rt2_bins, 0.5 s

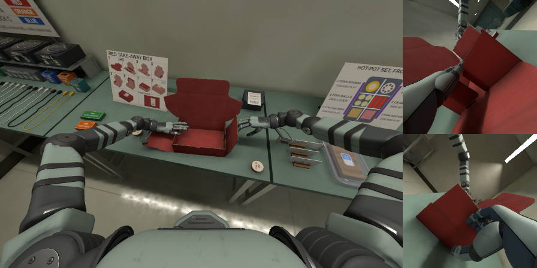R 502 -198 928, 6 49 -87, 12 86 49, 49, tips 13 8 104, 18 69 105, 3 71 105, -10 70 102. L 553 136 833, 6 -48 -88, -9 87 -48, 24, tips 47 -87 64, 22 -120 81, 4 -125 90, -15 -121 82. Base. Head 0 54. Camera 125 -1 1432, 59 0 -81, 0 -100 0

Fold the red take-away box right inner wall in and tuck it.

0 135 182 129 123 128 128 100 128 128 128 128 128 128 128 127 129 128 128 128 128 128 128 128 128 128 172 127 127 127 128 128 128 127 127 126 127 127 127 128 128 128 128 128
